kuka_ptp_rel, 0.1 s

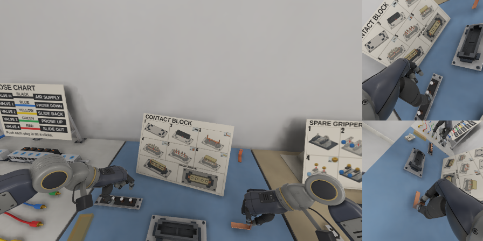R joints 92 58 -82 117 96 -87 -48, 326 -237 59, -4 5 -100, 31 95 3, 0, tips 15 38 124, 17 52 126, 6 44 66, -10 40 58, -21 40 53. L joints 77 96 -93 119 96 -47 -5, 408 201 102, 0 0 -100, -71 71 0, 35, tips 14 -12 124, 15 -81 125, 6 -43 74, -10 -40 66, -21 -39 59. Torso joints 569. Base. Camera 122 -3 574, 86 -2 -51, -3 -100 0

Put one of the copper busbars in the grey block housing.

R: PTP_REL {A1 -4.05, A2 -0.34, A3 0.01, A4 0.37, A5 0.62, A6 1.71, A7 4.72}
R: GRIP(0.5)
